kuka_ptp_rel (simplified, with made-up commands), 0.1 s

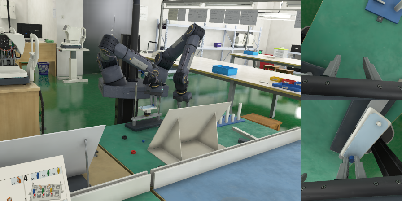R joints -1 68 45 108 -60 55 -63, 311 66 895, -23 14 -96, -53 -85 0, 13. L joints 6 46 6 114 -56 54 -3, 358 257 874, -24 31 -92, 79 61 0, 52. Torso joints 582. Base. Camera 1974 -493 1389, -92 30 -26, 29 95 7

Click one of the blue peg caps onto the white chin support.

R: PTP_REL {A1 0.00, A2 -0.09, A3 0.08, A4 -0.01, A5 0.10, A6 0.08, A7 -0.04}
R: GRIP(0.0)
